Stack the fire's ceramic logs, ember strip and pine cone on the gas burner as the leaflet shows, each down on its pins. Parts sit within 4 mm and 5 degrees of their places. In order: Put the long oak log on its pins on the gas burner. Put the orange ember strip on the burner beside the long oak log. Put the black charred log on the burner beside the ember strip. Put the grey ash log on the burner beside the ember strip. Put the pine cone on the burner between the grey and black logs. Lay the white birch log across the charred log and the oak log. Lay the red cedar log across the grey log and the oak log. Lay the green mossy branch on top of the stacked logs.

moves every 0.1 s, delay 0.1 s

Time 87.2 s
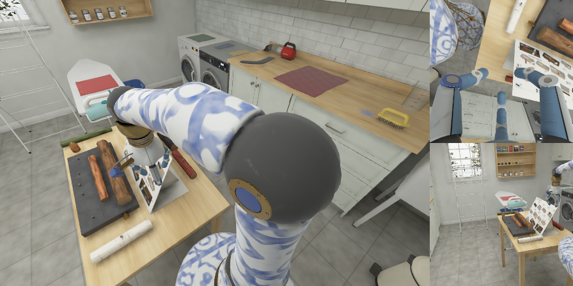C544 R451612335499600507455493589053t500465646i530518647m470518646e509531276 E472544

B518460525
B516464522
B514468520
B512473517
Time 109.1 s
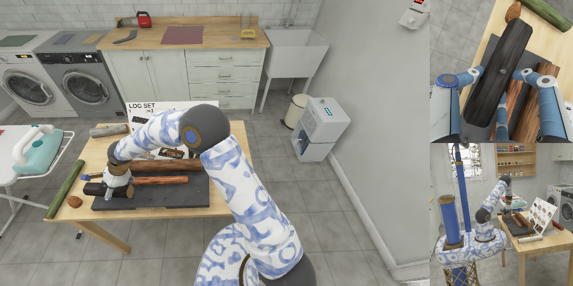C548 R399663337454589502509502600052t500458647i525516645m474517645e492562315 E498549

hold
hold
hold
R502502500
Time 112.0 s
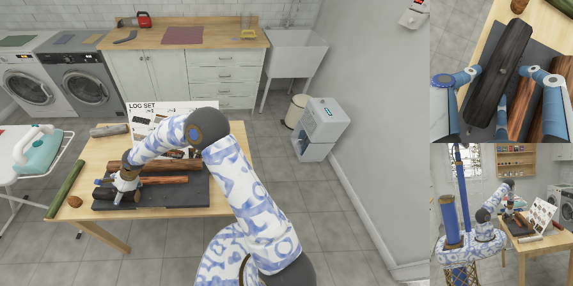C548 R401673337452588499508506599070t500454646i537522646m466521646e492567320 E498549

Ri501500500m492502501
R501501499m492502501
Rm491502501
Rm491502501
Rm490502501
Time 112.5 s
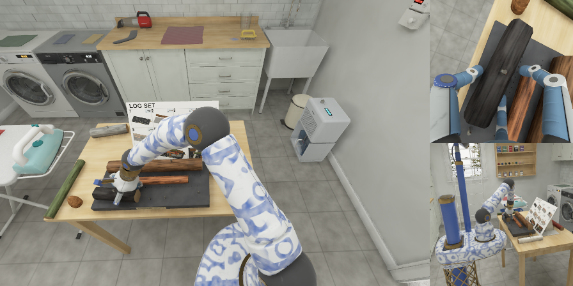C548 R401673336452588499508506600070t500455647i538522646m464522646e492567320 E498549

hold
Rm489502501
R500498500
R500490500m489503501
R500481500m491503501
R500473500m501500500
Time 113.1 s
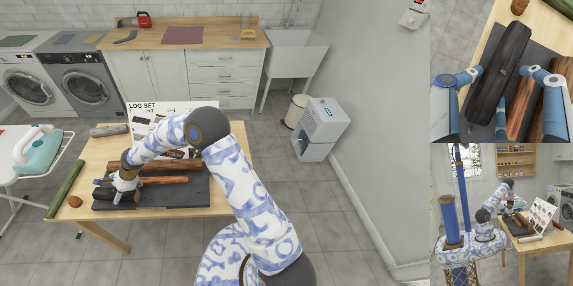C548 R401670336452588499508506599076t500455647i538522646m455523647e493564319 E498549

R502472501500500499500m506499500
R506475502501499499500m507498499
R514479507501499499500
R526484514502499497500m503499500
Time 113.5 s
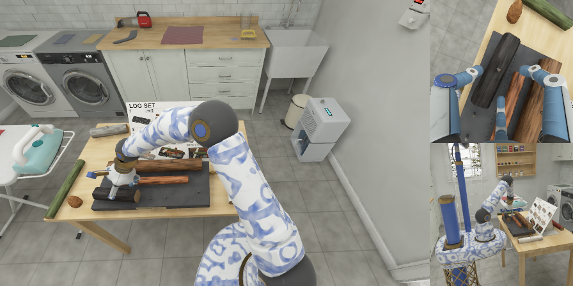C548 R403659337453588499507505600073t500455647i538522646m460523647e498558316 E498549

R537489520503498496500
R545493523504498496500
R549496525505498495500
R549498525505497494500e527491502
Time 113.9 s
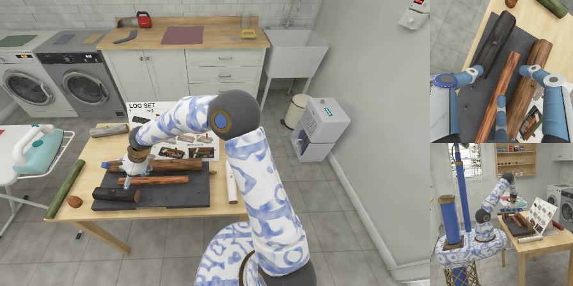C548 R423654347459591504505498600072t500455647i538522646m462522647e509552315 E498549

R549500525504497494500
R550502526504498494500
R549503525505498494500
R548503525505497494500
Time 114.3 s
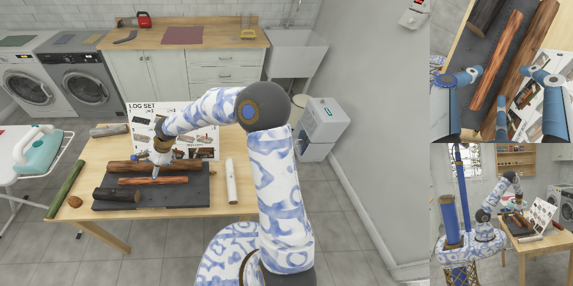C548 R442655357465593508501492600072t500455647i538522646m462522647e521549315 E498549

R545503524504498495500
R541504521503498496500
R533503516502499496500
R523502512501499497500
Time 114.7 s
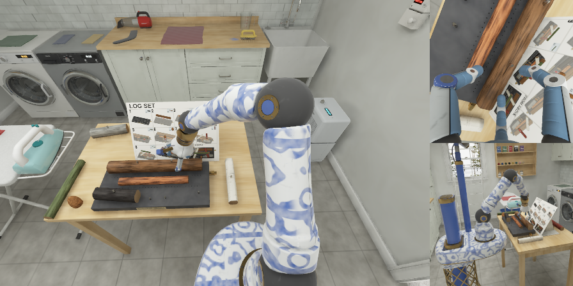C548 R461657367471595512496487599072t500455647i538522646m462522647e528548315 E498549

R513501507
hold
hold
hold
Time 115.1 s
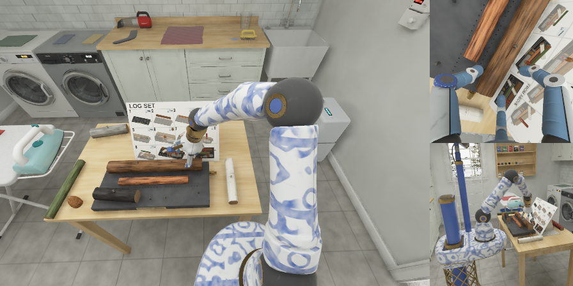C548 R466657369473595512496486599072t500455647i538522646m462522647e530549316 E498549

hold
R500500500 B500501500
B500505500
B501510500
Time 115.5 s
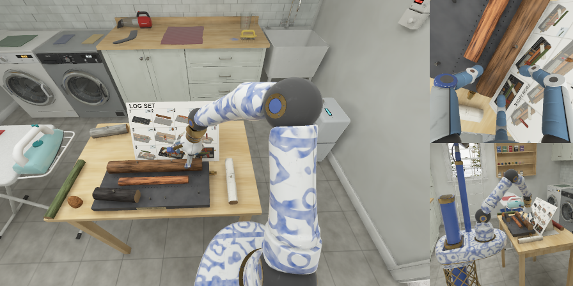C548 R466657369473595512496486599072t500455647i538522646m462522647e529549316 E498549

B502515500
B502520500
B502525500
B502530500
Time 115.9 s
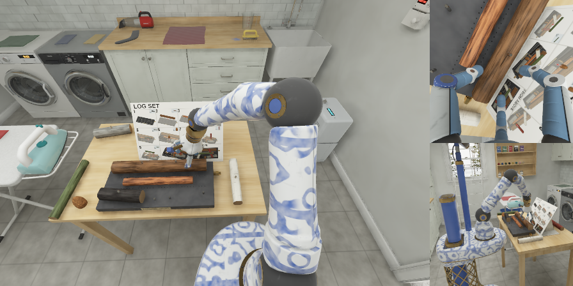C548 R466657369473595512496486599072t500455647i538522646m462522647e530549316 E498549

B503534500
B503537500
B503541500
B504545500
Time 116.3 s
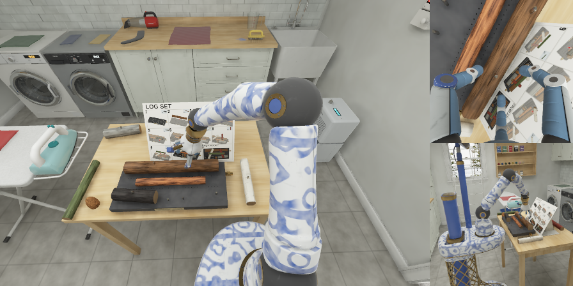C548 R466657369473595512496486599072t500455647i538522646m462522647e527549316 E498549

B504548500
B504550500
R500500500501500500500 B504553500
B505554500
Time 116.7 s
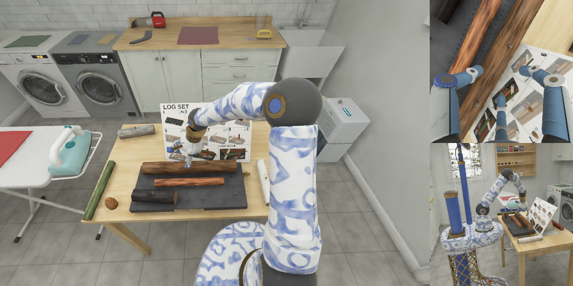C548 R466657369473595512496486599072t500455647i538522646m462522647e527549316 E498549

B505555500
B505555500
B504556500
B504555500
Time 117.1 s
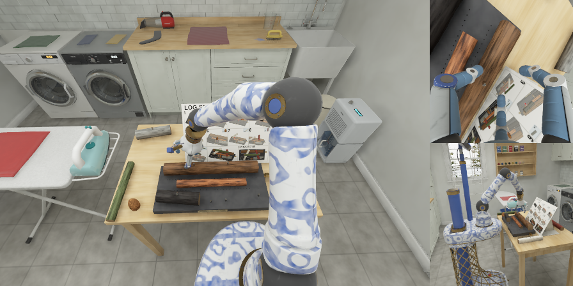C548 R466657369473595513496486599072t500455647i538522646m462522647e530549316 E498549

B505555500
B505554500
B504552500
B504549501
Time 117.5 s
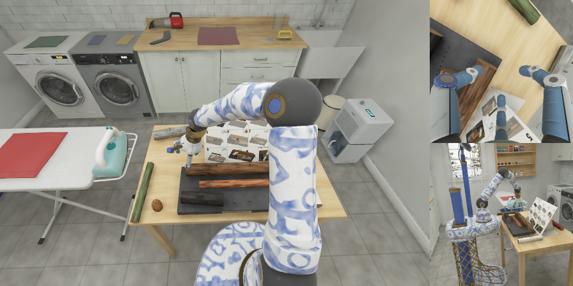C548 R466657369473595513496486599072t500455647i538522646m462522647e527549316 E498549

B504546501
B504543500
B503540500
B503537500
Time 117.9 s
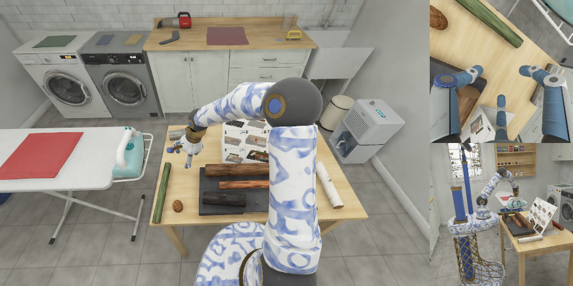C548 R466657369473595513496486599072t500455647i538522646m462522647e527549316 E498549

B503532500
B502527500
B502523500
B502518500
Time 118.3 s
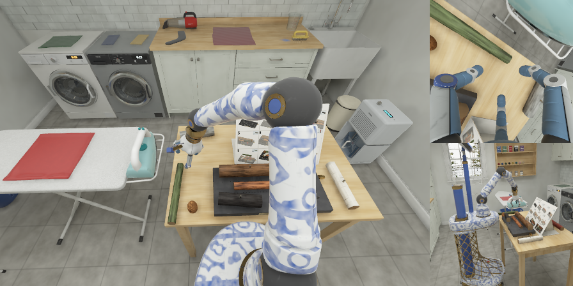C548 R466657369473595513496486599072t500455647i538522646m462522647e528549316 E498549

B501513500
B500508500
R501499499
hold
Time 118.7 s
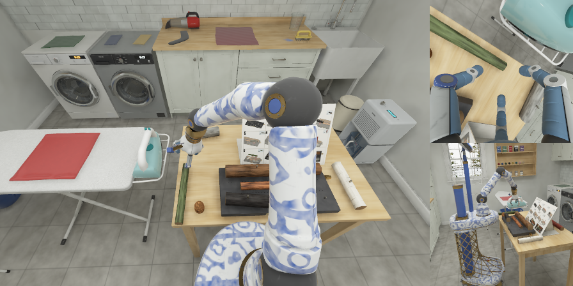C548 R466657369473595513496486599072t500455647i538522646m462522647e530548316 E498549

B500501500
B501503500
B501504500
B500505500
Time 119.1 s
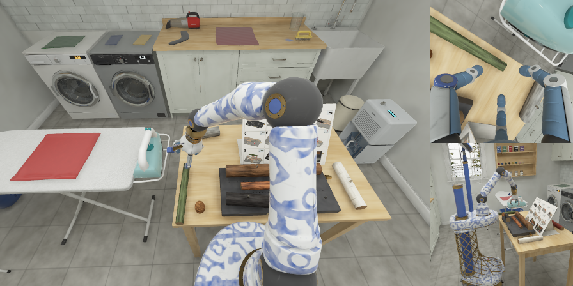C548 R466657369473595513496485599072t500455647i538522646m462522647e529548316 E498549

B500505500
B501506500
B501507500
B500508500
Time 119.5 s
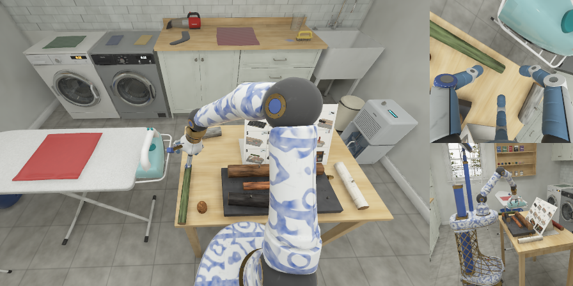C548 R466657369473595513496486599072t500455647i538522646m462522647e529549316 E498549

B500509500
B501509500
B501510500
B501510500
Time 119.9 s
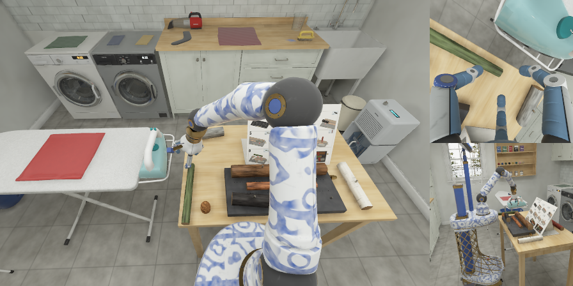C548 R466657369473595513496486599072t500455647i538522646m462522647e529548315 E498549

B501510500
B501510500
B501511500
B501511500
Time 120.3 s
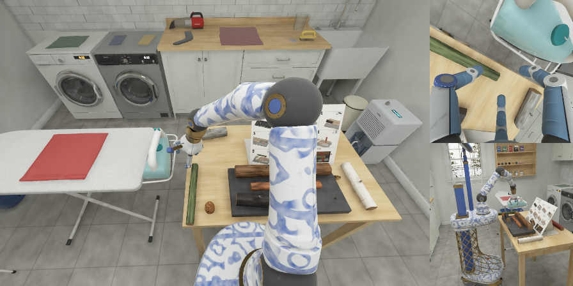C548 R466657369473595513496486599072t500455647i538522646m462522647e529548315 E498549

B501510500
B501510500
B501510500
B501510500
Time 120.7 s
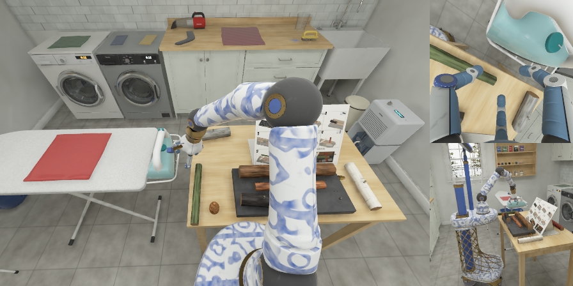C548 R466657369473595513496486599072t500455647i538522646m462522647e529549316 E498549

B500509500
B500508500
B501507500
B501507500
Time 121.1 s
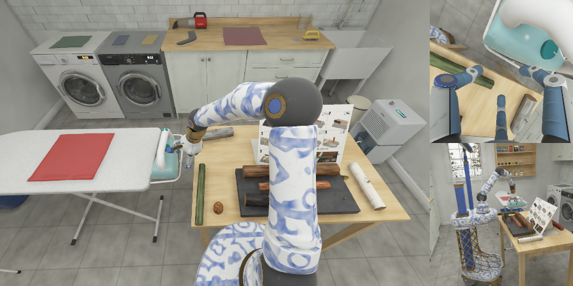C548 R466657369473595513496485599072t500455647i538522646m462522647e529548316 E498549

B501507500
B500506500
B500504500
B500503500
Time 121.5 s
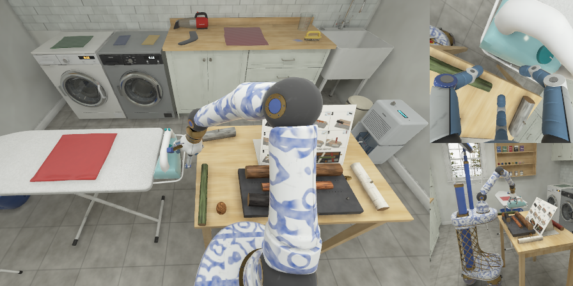C548 R466657369473595513496486599072t500455647i538522646m462522647e530548315 E498549

hold
B500501500
hold
B500501500
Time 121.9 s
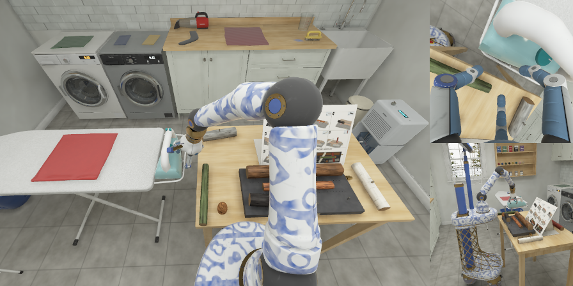C548 R466657369473595513496486599072t500455647i538522646m462522647e529548316 E498549

B500502500
B501503500
B501504500
B500504500
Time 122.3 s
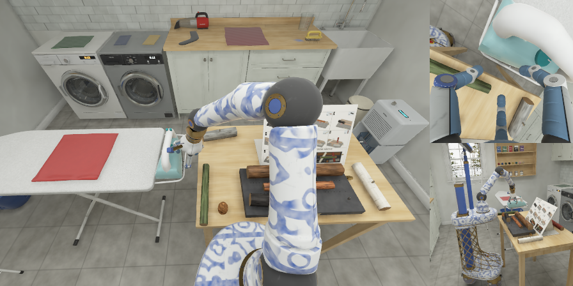C548 R466657369473595513496485599072t500455647i538522646m462522647e529548316 E498549

B500504500
B500505500
B501505500
B501505500
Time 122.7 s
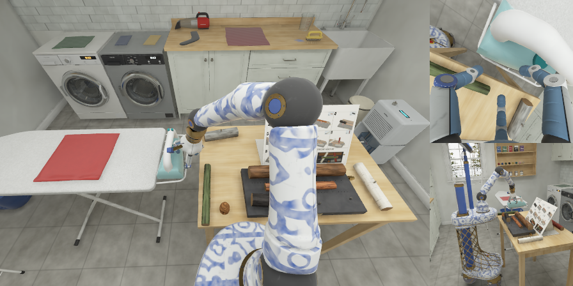C548 R466657369473595513496486599072t500455647i538522646m462522647e529548316 E498549

B500504500
B500503500
B500503500
hold
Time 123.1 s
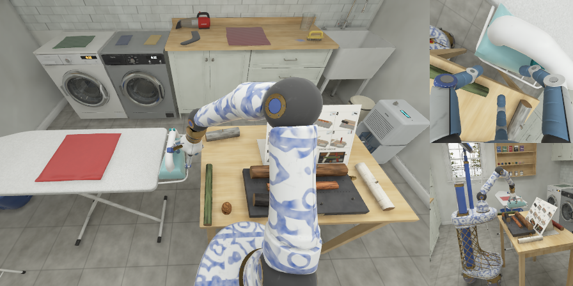C548 R466657369473595513496485599072t500455647i538522646m462522647e529548316 E498549

hold
hold
hold
R504500506t500499500i502501500m499501500
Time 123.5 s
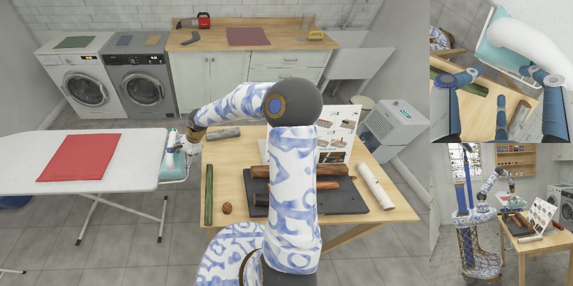C548 R466657369473595513496486599072t500455647i538522646m462522647e530548316 E498549

R509500514501499499500t500495500i506503500m495503500
R515500524502499498500
R520500532503499497500i504502500
R525500539503498495500
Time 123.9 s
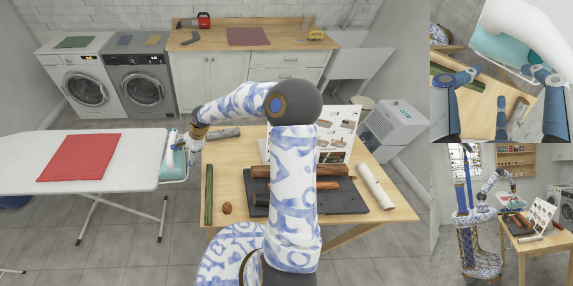C548 R471657377474596514494484599081t500451647i542524646m458524647e532551319 E498549

R528501545504498494500
R529502547504498494500
R529502547504498494500
R529503547505497494500
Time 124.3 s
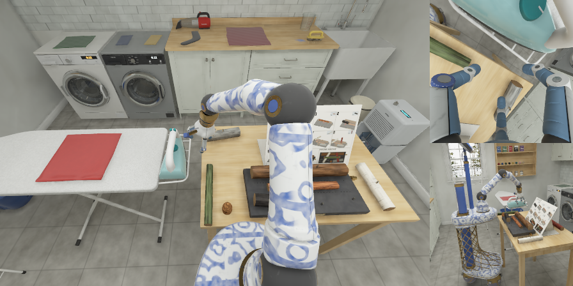C548 R484658397482597518489480597083t500451647i543525646m457525647e534559326 E498549

R529504547505497494500
R530505547505498494500
R529507546505498494500
R525509540504498495500
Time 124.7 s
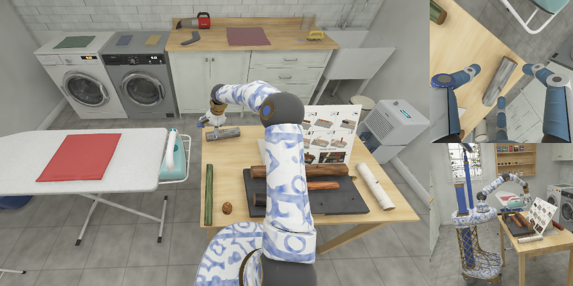C548 R497660418489597523483475596083t500451647i543525646m457525647e534571335 E498549

R520510534503499496500
R514511524503499497500
R508511513502499498500
R503507506
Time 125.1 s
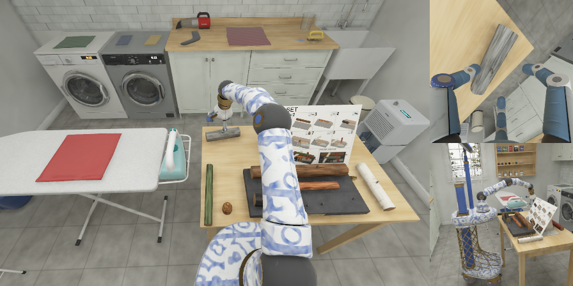C548 R505664430493596526480473594083t500451647i543525646m457525647e533582340 E498549

hold
hold
hold
R501505499501500500500
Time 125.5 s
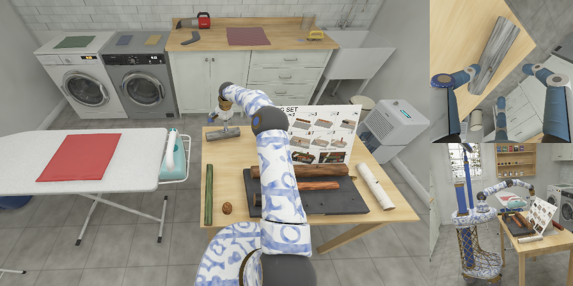C548 R505665432494596526480473594083t500451647i543525646m457525647e533583340 E498549

R502513499
R502520499e504509503
R501525500e503513505
R500526500e500513505
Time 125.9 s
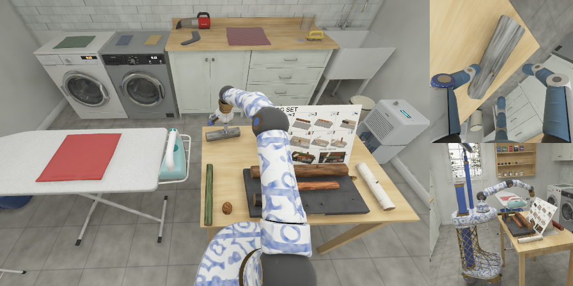C548 R506674431494596527479472594083t500451647i543525646m457525647e534586342 E498549

R500522499t500503500i497499500m502499500e499511504
R500518499t500508500i493496500m507496500
R500513500t500512500i490494500m510494500
R500507500t500508500i490494500m510494500
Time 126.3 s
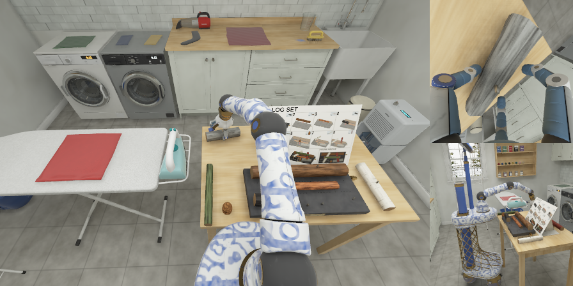C548 R506681431494596527480472594074t500455647i539523646m461523647e534590343 E498549

Rt500501499
Rt500506498i495496498m506496498
Rt500512497i489492496m512492496
Rt500517496i484489494m517489494
